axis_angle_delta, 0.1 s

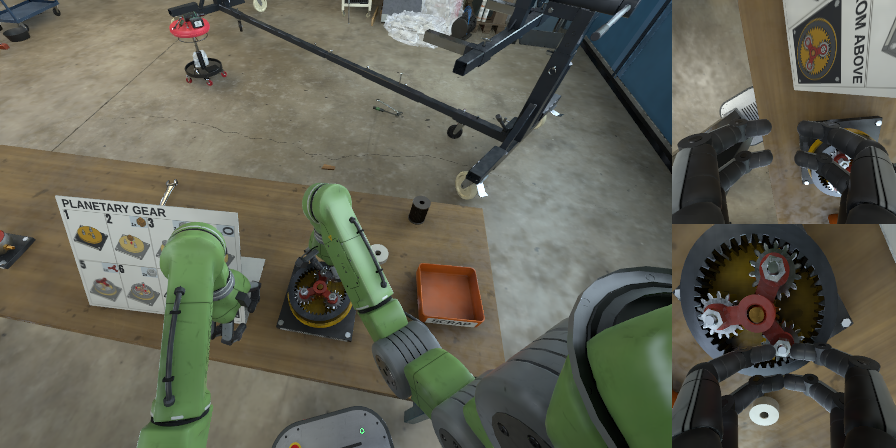R 478 -86 72, 0 1 -100, 84 54 0, 13, tips 18 -15 132, 18 14 131, -18 6 131, -18 -7 131. L 370 127 140, 0 0 -100, 86 -51 0, 25, tips 18 20 131, 18 -20 131, -18 -19 131, -18 19 130. Base. Head -13 53. Camera 105 -18 760, 59 -14 -80, -23 -97 0

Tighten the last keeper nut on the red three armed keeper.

right position: -0.1 0.1 -0.1; rotation: -0.85 -0.27 -0.45 0.2; gripper: 1.8; thumb: 0.0 -0.2 -0.1; index: 0.0 0.3 0.0; middle: 0.0 0.1 -0.1; ring: 0.0 -0.1 -0.1
left position: 0.0 0.1 0.0; rotation: -0.90 -0.44 0.01 0.1; gripper: 2.5; thumb: 0.0 0.0 0.0; index: 0.0 0.0 0.0; middle: 0.0 0.0 0.0; ring: 0.0 0.0 0.0
base: 0.0 0.0 0.0
